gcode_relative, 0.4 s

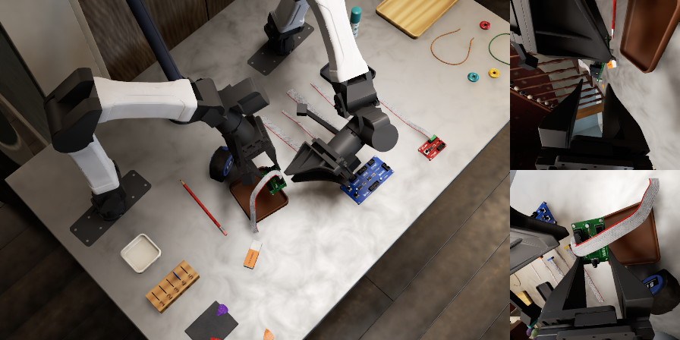R 306 -32 97, 40 23 -89, -37 -84 -39, 39. L 355 -12 118, -11 -94 -33, 29 28 -91, 35. Camera 684 -456 1246, -31 32 -90, 75 66 -3

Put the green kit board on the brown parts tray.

T1 G91 G1 X0.0 Y0.0 Z0.0 A0.0 B0.0 C0.0 S29.0
T2 G91 G1 X-6.8 Y-8.2 Z0.6 A-0.3 B-0.5 C-1.4 S35.3
